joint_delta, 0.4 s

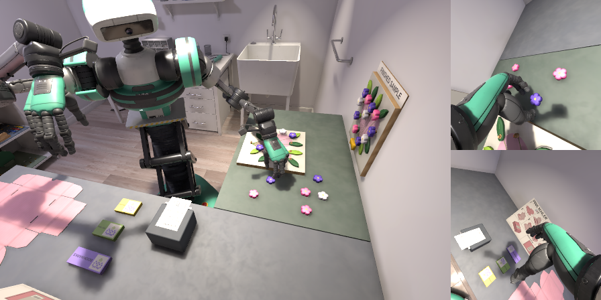R joints 109 40 -72 107 -106 98 -117, 487 -97 390, 0 0 -100, 100 0 0, 96, tips 15 -12 123, 21 106 124, 4 106 125, -13 107 122, -28 104 102. L joints -11 39 24 115 37 -73 13, 421 449 52, -1 -2 -100, -97 -24 1, 43, tips 15 -18 124, 24 -76 126, 7 -76 126, -10 -41 66, -22 -39 60. Torso joints 282. Base. Camera 961 198 667, -75 10 -65, 19 98 -7

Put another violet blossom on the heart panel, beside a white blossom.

L513495473472489532490501t499500501i500500500m499499500r500500500l501500500 B500500500
